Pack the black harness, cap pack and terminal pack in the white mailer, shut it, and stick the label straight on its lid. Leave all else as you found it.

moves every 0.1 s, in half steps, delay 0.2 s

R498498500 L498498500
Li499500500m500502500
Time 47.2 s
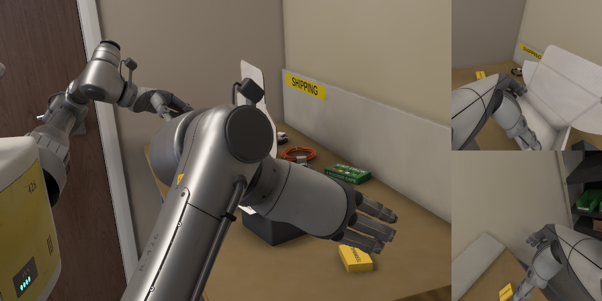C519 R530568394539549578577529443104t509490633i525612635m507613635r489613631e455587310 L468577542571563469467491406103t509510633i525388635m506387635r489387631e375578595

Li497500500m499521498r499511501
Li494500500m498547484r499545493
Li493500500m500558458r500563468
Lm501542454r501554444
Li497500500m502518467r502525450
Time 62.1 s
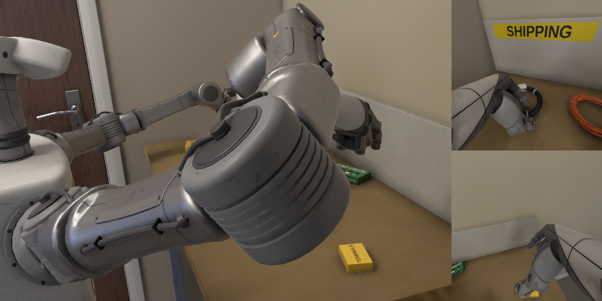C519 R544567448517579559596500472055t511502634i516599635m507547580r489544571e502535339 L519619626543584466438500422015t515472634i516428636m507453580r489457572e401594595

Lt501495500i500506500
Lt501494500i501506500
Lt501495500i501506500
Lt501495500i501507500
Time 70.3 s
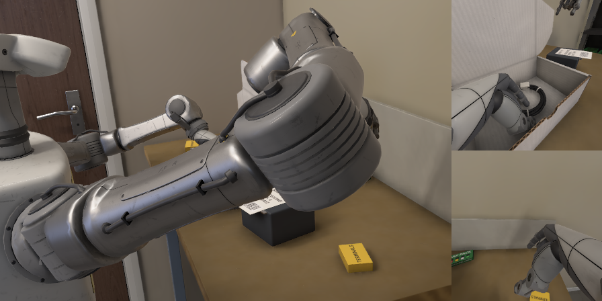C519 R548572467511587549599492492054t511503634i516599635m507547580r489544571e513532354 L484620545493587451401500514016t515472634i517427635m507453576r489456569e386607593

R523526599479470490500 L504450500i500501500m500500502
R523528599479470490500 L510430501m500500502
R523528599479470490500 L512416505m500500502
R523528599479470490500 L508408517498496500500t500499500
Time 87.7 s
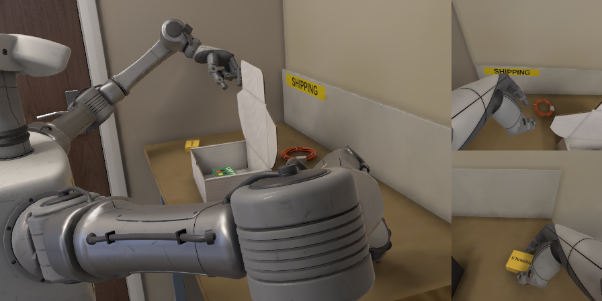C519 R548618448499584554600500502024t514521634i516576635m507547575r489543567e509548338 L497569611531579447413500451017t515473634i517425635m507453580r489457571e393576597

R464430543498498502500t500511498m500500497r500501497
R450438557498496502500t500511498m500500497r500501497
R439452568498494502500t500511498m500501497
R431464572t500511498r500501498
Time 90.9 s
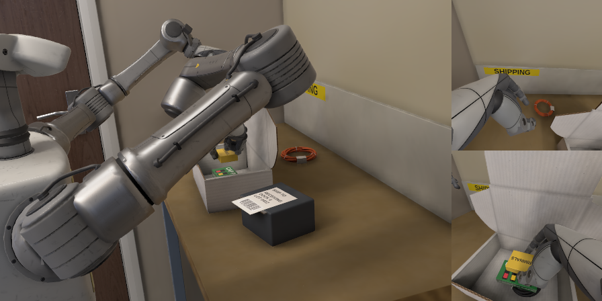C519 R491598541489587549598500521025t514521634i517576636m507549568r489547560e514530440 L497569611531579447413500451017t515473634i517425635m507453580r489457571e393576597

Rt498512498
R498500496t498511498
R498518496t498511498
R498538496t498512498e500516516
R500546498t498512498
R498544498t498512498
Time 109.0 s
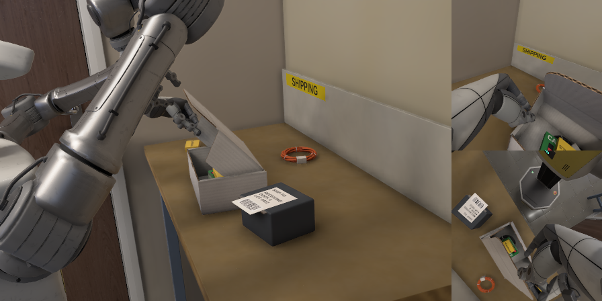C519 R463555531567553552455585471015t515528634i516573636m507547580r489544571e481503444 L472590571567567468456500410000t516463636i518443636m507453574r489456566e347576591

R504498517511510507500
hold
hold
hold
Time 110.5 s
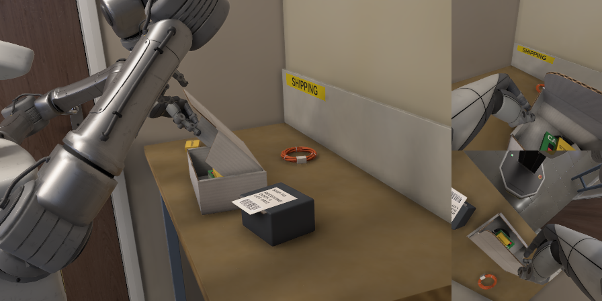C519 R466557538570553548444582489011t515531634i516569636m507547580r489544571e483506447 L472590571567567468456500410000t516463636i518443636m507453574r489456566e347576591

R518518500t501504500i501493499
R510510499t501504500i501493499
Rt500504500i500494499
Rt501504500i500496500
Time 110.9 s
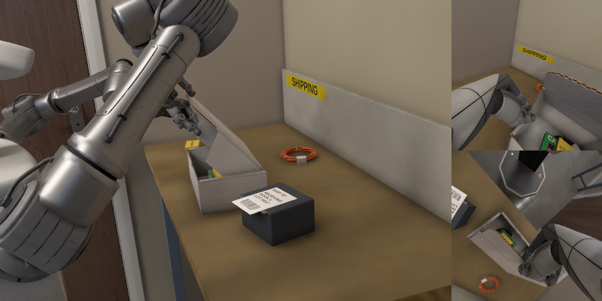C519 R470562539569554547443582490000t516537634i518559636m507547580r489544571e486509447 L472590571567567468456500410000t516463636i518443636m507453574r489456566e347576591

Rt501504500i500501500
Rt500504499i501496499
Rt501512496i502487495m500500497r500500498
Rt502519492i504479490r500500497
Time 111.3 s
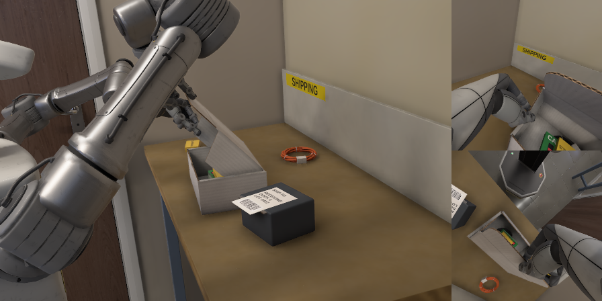C519 R470563539569554547443582490000t517539635i518557636m507547580r489544571e486509447 L472590571567567468456500410000t516463636i518443636m507453574r489456566e347576591

Rt502521491i504478489m500500496r500500497
Rt502522491i504478490m500500497r500500497 Lt502493498i501505499
Rt502522491m500500497r500500497 Lt500497499i500502499
Rt502521492m500500497r500500497 Lt500501500i500499500
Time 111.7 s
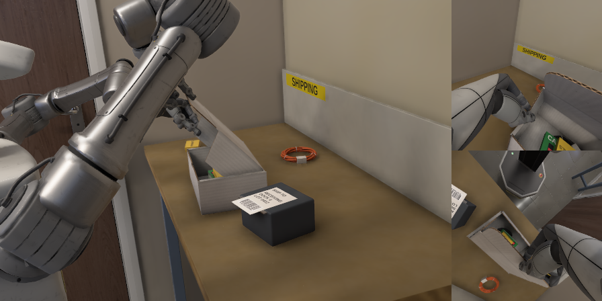C519 R471563540569554547443582489000t517541634i518555635m507547577r489544568e487509447 L472590571567567468456500410000t516463636i518443636m507453574r489456566e347576591

R500498496t502521492m500500497r500500497
Rt502522492m500500497r500501497 Li500498501
Rt502522492m500500497r500501497 Lt500500499i499497501
Rt502521492m500500497r500501497 Lt500502499i499495500
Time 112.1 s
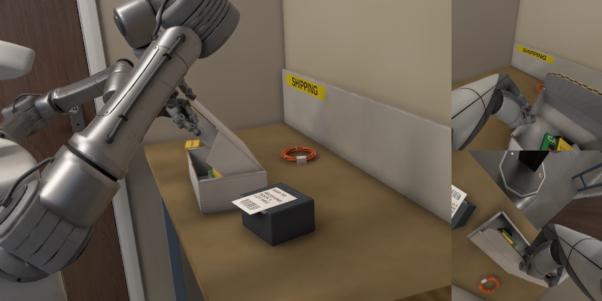C519 R471563539569554547443582490000t517541634i519555635m507547572r489544564e487509447 L472590571567567468456500410001t516465636i518444636m507453574r489456566e347576591

Rt502521491m500501497r500501498 Lt499504499i498489500m500500502r500500502
Rt502522491 Lt499506499i499488499m500500504r500501504
Rt502522491m500501499r500502499 Lt499506499i498484499m500500505r500501504
Rt502522491m500501499 L498496498i499492499m500500502r500501503
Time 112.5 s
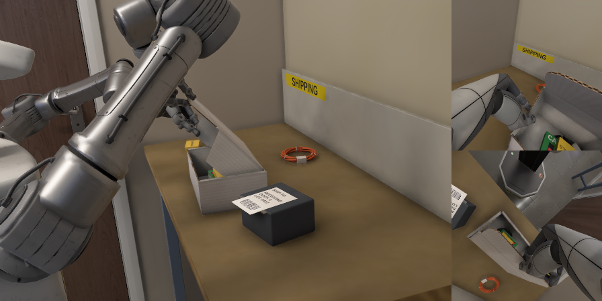C519 R471563539569554547443582490000t517541634i519555635m507547569r489545561e487509447 L472591571566567468456500410004t516467635i517439637m507453574r489456566e347576591

Rt502521491 Lt500501500i500497500m500500502r500500502
Rt502521491
Rt502521492 Lt500499500i500501500
Rt502522492
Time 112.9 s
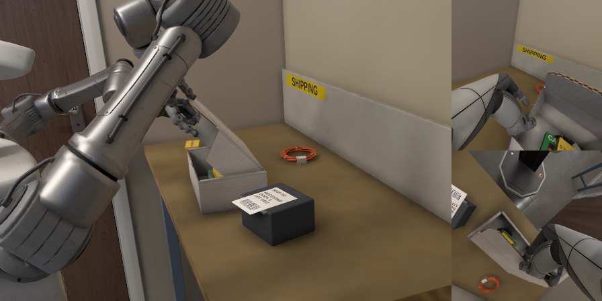C519 R471563539569554547443582490000t517541634i519555635m507549567r489547560e487509447 L472590571566567468456500410016t515472635i516427636m507453579r489457571e347576591

Rt502522492
Rt502522491
Rt502522491
Rt502522491
Rt502522491
Rt502522491 L496498496
Rt502522491 L479496492
Rt503522491 L458492494
Rt503522491 L452486515500504500500
Rt503522491 L464480541500508502500
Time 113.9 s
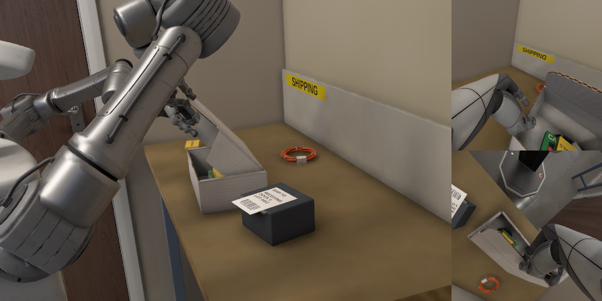C519 R471563539569554547443582490000t517541634i519555635m507549567r489547560e487509447 L471590570566567468456500410015t515471634i516427636m507453580r489456571e345575591

Rt503522491 L501478556502518504500
Rt503521491 L539480558501528506500
Rt503521491 L572486541501534506500
Rt503521491 L588492523503536506500
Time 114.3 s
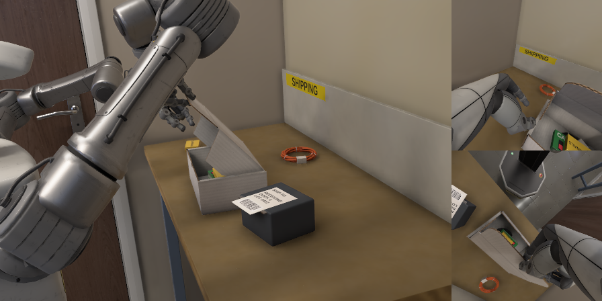C519 R470562539569554548443582490000t517541634i519555635m507549567r489547560e487509447 L464587577563568464450500413015t515471634i516427636m507453580r489456571e336571589

Rt503522492 L596496509503538506500
Rt503522492 L594494503503538506500
Rt503522492 L591496495503536506500
Rt503522491 L582498486503534506500
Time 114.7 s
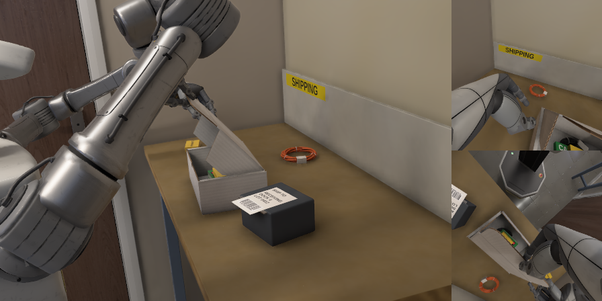C519 R471563539569554547443582490000t517541634i519555635m507549567r489547560e487509447 L481585584548572449429497429015t515471634i516427636m507453580r489456571e357580592

Rt503522491e513520511 L552500487504522504500
Rt503522491e526540521
Rt503522491e530550525 L498498496
R498500498500500498500t503522491e526548525 L501498494502500500500
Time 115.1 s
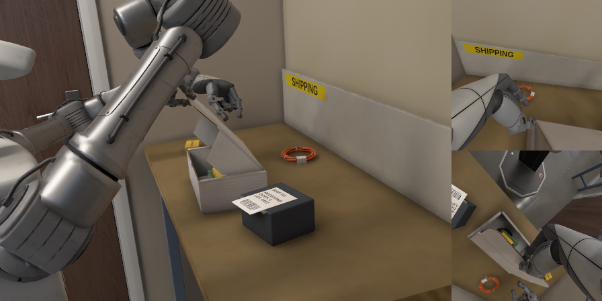C519 R471563539569554548443582489000t517541634i519555635m507549567r489547560e487510447 L496585582531575441415494448015t515471634i516427636m507453580r489456571e380583590

R496502498503500488500t503522491e508524519 L524502478502514502500
R494506495504500476500t503522491 L553508455502528504500
R494508495505500468500t503522491 L561516430501536506500
R492508495507500467500t503522491 L555518413503536508500
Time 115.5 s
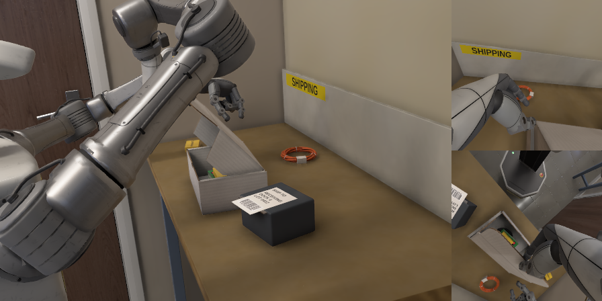C519 R470563539571552548446583490000t517541634i519555635m507549567r489547560e492518451 L498585581528575441413494451015t515471634i516427636m507453580r489456571e383583590

R490512495507500469500t503522491 L546522402503534508500
R488514495505500468500t503522491 L540522397503532506500
R488518495505500466500t503522491 L525524412502524504500
R486522495507500467500t503523491 L505522432502516502500
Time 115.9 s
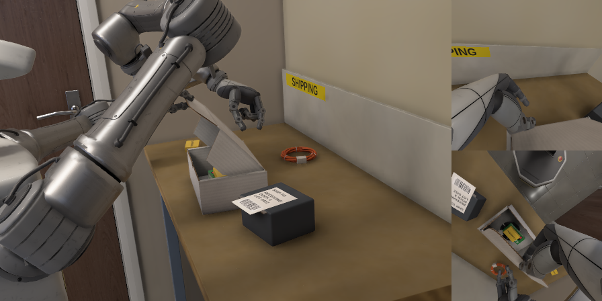C519 R469564539580532550466594494000t517540634i519555635m507549567r489547560e486513453 L509590564508577437404490475015t515471634i516427636m507453580r489456571e402583584

R486522495507500467500t503523491 L490520453
R488522497505500468500t503523491 L487516469500502500500
R492524495505500468500t503523491 L492508483
R494526495507500467500t503523491 L497502492
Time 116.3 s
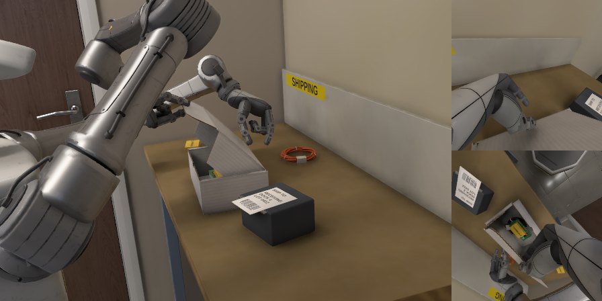C519 R467568539586510551489599498000t517540634i518555635m507549567r489547560e477510458 L511595549498578438401488488015t515471634i516427636m507453580r489456571e407586581

R496530496507502471500t503523491
R498532496504502476500t503523491 Lt499503501
R502538496502500484500t503524491 Lt499504501
R506544499501500490500t503524491i503481491 Lt499505501
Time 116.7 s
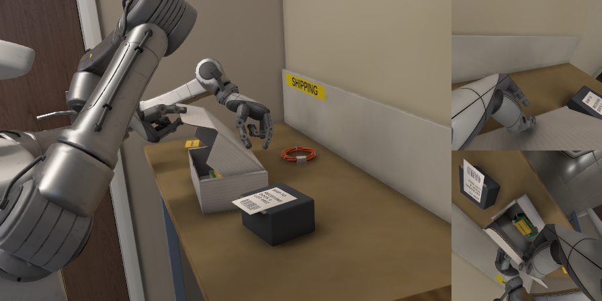C519 R466573539586489550511599503000t517539634i519554635m507549567r489547560e468510464 L510596547498578437401488488012t515468634i516427636m507453580r489456571e407587581

R514544499t503524491e508534525 Lt499507501
R516538500500500498500e516534520
R514524499 Lt498510501
Lt498510501
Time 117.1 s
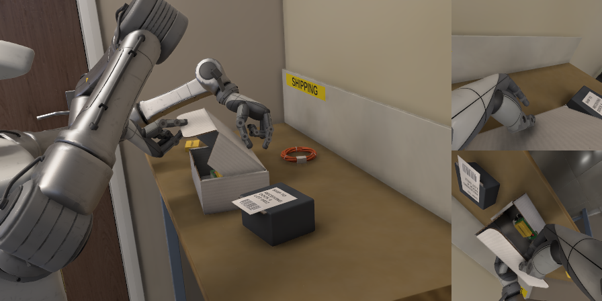C519 R466581539584481550520598504000t517540634i519553635m507549567r489547560e465514470 L510596547498578437401488488010t516466634i516427636m507453580r489456571e407587581

Lt498511501
Lt498511502
R502500496t503518493i502483492 Lt498512502
R504506496t501507498i501494498 L502500498t498513502
R509512495t500499500i500501500 L506500497t498514502
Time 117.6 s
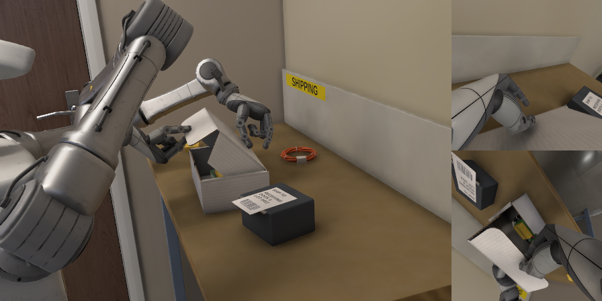C519 R468584539584480550521598504000t517541634i519554635m507549567r489547560e466516471 L510596547498578437401488488011t516467633i516427636m507453580r489456571e407587581

R509510495 L506500497
Lt498511501
Rt500501500i500501500 Lt498510501
Rt500500499i500503500
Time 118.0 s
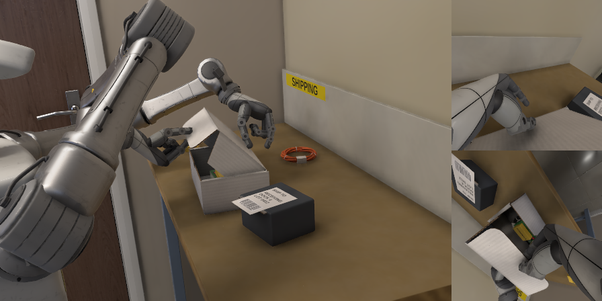C519 R469586539584480551521598504000t516538635i519555635m507549567r489547560e467517472 L512596547498578437401488488016t515473634i516427636m507453580r489456571e408587580

R502502496499502512500t500496499i499509500m500499503r500499503
R504504496496502524500t499493499i498512500m500499506r500499505 Lt498509501
R506504499495500532500t499493499i498510500m500499506r500499506
R506504499495500534500r500499506 Lt499508501
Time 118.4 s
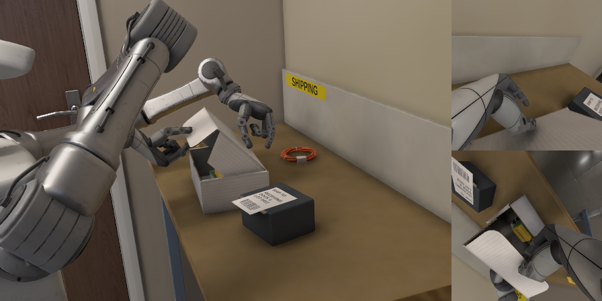C519 R469587538586487550513599502008t515531634i519563635m507548570r489546563e470518470 L512596547498578437401488488017t515473634i516427636m507453580r489456571e408587580

R506504499493500535500i499502500m500498505r500499505
R506502501493500535500t500502500r500498504 L496500498t499507501
R508500501495500534500t501504500m500499504r500498503 L494500497
R508502499495500534500t501505500 L494498497500500498500
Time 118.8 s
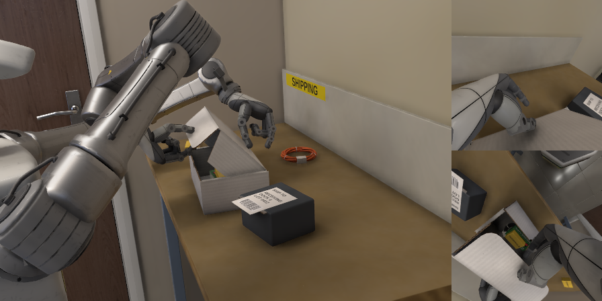C519 R469588538586507550493600498015t514526634i517568635m507546576r489545569e478519466 L512596547498578437401488488017t515473634i516427636m507453580r489456571e408587580

R508502499495500536500m500501502 L494498497t499507501
R508500499495500534500t501505500 L494498497
R508500499495500532500t501506500 L492498495
R506500499495500530500t501507500m499501501 L492496495500498498500
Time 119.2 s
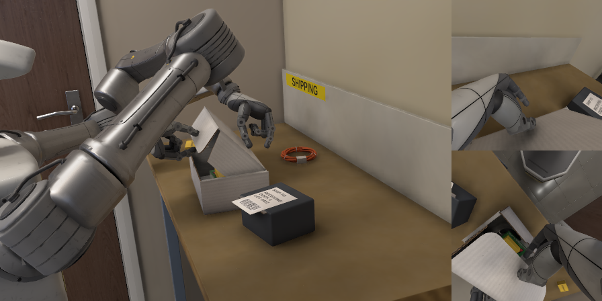C519 R470590539582529549469595495014t515527634i517568635m507546579r489543571e488523461 L511596547498578437401489488015t515472634i516427636m507453580r489456571e407587580

R506500499496500520500
R504498498499500510500t501505499
Lt499507501
Ri499500500
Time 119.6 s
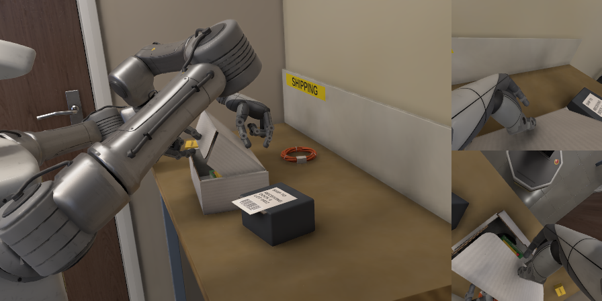C519 R471590539576543548455589492011t515531635i517568635m506547580r489543571e495528457 L510595547500578437401489487016t515472634i516427636m507453580r489456571e406587581

R502500498500500502500
R500498496499500510500 L492498495
R501494494496498518500 L488496495502498500500t499506501
R501498494496498524500t500501500 L486494495
R500504496496500526500 L484492494500498498500
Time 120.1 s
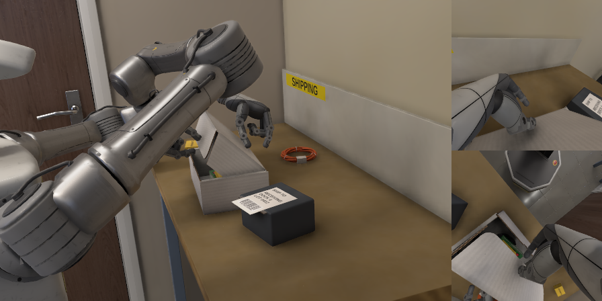C519 R470590539575545548453588492009t516532634i516569635m506547580r489543571e496529457 L510595547500578437401489487015t515472634i516427636m507453580r489456571e406587581

R500510498496500526500t500499500 L480492494500498496500
R500514500496500524500 L475494494500496496500
R498518498498500520500 L471494493502496496500
R496522498498500516500t500497501 L469492493503496494500t498508501
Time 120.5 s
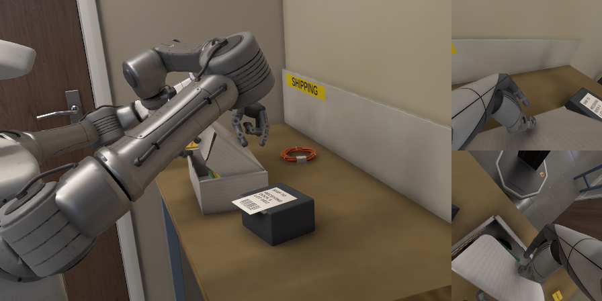C519 R469592538566559547439578488008t516533634i516569635m506547580r489543571e501534454 L507594546502578438401491485014t515470634i516427636m507453580r489456571e403587583

R494522495499500512500i501500500 L469494493501496494500t498509501
R492522497499500508500t499496501 L467498493501496494500
R492522497t499496501 L473504493501496494500
R492522495t499496501 L480508494501496494500
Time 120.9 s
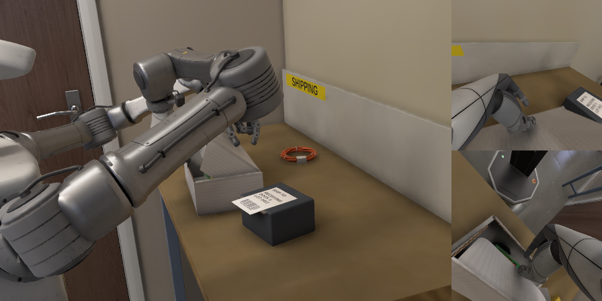C519 R468597538559566546431571487009t516533634i517569635m506547580r489543571e504539454 L502593546507579439402495482014t515470634i516427636m507453580r489456571e396588586

R496516496500500502500t500498501i499502501 L488510497t498510502
Rt500503500i499503501 L494508497502498500500t498512502
Rt501508498i500496499m500500497r500501498 L498506498t498512502
Rt501508498i501495498r500500497 Lt498512501
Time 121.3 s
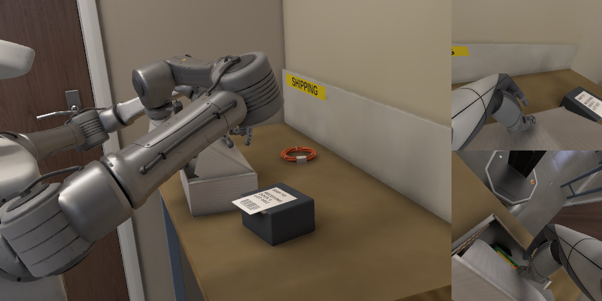C519 R466601537558567546430570487007t516532634i517565634m506547580r489543571e504541455 L498593545512578439402499479012t515469634i516427636m507453580r489456571e390590587

Rt500503499i500498499m500500496r500500497 Lt498512501
Rt499497501i500501501m500500497r500500497
Rt498495501i499503501m500500497r500500497
Rt498493502i499504501r500501498 L496504498
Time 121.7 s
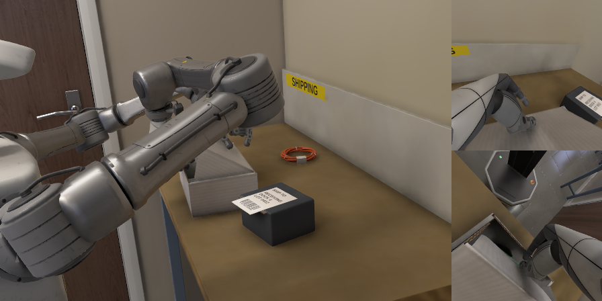C519 R466601538558568546429570486000t517542632i517562633m506547577r489543569e504542455 L498594545512579439402499479014t515471634i516427636m507453580r489456571e390589587

L492508497
Rm500500501r500500501 L488510495
Rm500499502r500500502 L486514495t498512501
Rt499494501i500503501r500500502 L488516495t497514502
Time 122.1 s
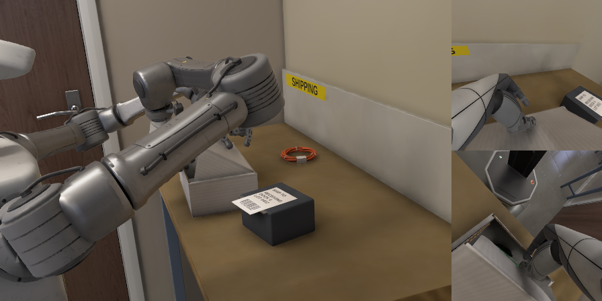C519 R466601537558568546429570486000t517540633i517564634m506548575r489544566e504542455 L498594545512579439402499479014t515470634i516427636m507453580r489456571e390589587

Rm500500502r500500502 Lt497516502
hold
Lt497518502
Rm500500501r500500501 Lt497519502
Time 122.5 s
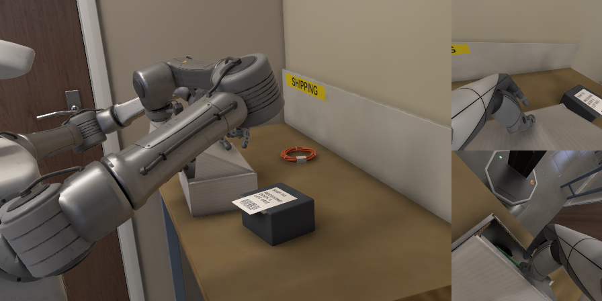C519 R466601537558568546429570486000t517539633i517565635m507547577r489544568e504542455 L496595545512579439402499479011t516467633i516427636m507453580r489456571e388590588

L494510497
Rm500500501 L492512497t496520503
L490514495t496521503
L488516495
L488518495t496524503
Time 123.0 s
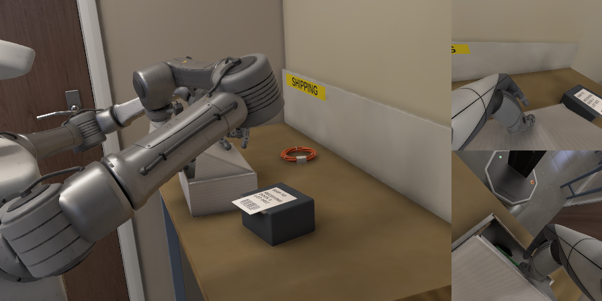C519 R466601537558568546429570486001t517539633i517565635m507547578r489544569e504542455 L496595545512578439402499478010t516466633i516427636m507453580r489456571e388590588

R504498498 L490518495t495526503
Lt495528503
Lt495530502
Lt495531502
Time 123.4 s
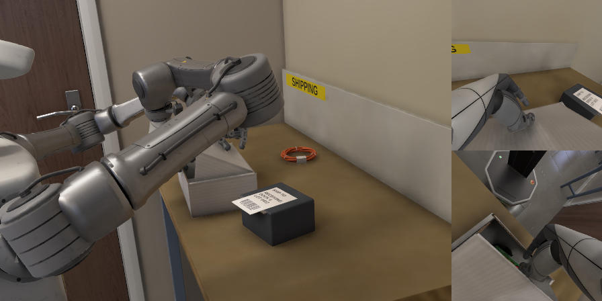C519 R466601537558568546429570486001t517539633i517565635m507547578r489544569e504542455 L495595544513579439402499478007t516463633i516427636m507453580r489456571e387590588

R498496496r500500501 Lt494533502
R483492490t498493501i499504500m500500501 L494518497500498502500t494533502
R466490479500502496500t498491502i499505501 L492520497
R458488458501502488500i499505501m500500502r500500501e480462500 L492520495502496500500t495528501
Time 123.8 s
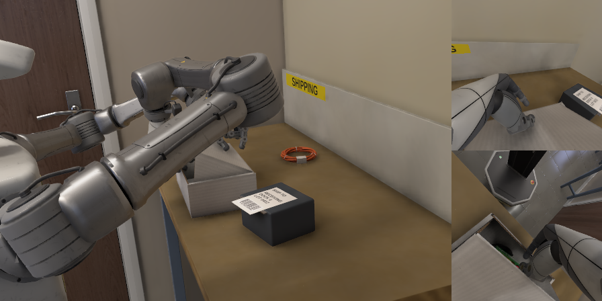C519 R465601537558567546430570487001t517539633i517566635m507547578r489544570e504542455 L495595544513578439402499478012t516468633i516427636m507453580r489456571e387590588

R462488434502504482500t498490502i499505501m500500501e479448490 L492522495
R480492412500506476500t498489501i499505500 L494526495504498496500t497516500
R502496400499508472500t498488501i500504500 L496528496t499507501
R512498395497508468500t498488501 L498532498t500501501
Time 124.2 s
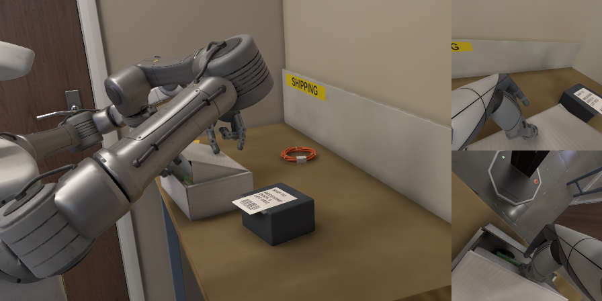C519 R457599527566560545437577489006t516537633i516570636m507547580r489544571e500534455 L494596544513578439403498476032t512489635i516427636m507453580r489456571e386590589

R518498397497510468500t498488502i500501500 L500530498t500497501
R524502398497510472500t499496501i500499500 Lt501493500
R528506400496510476500t501503500 Lt502488500
R538512403494510477500t501505500 Lt503484499
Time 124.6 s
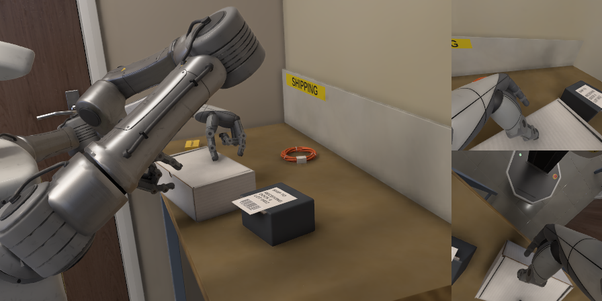C519 R461599503582542540458590492020t514524635i516572635m507547580r489544571e495521449 L493599544514579440403498476034t512491636i516427636m507453580r489456571e384592589

R545518408494510479500t501504500e506488478 L502504498t503482499
R551522410496510482500e512494477 L500486498t503485498
R557524413496510483500e519502474 L495468506500500498500t502488498
R562524422495510485500 L479458528496500502500t501496499
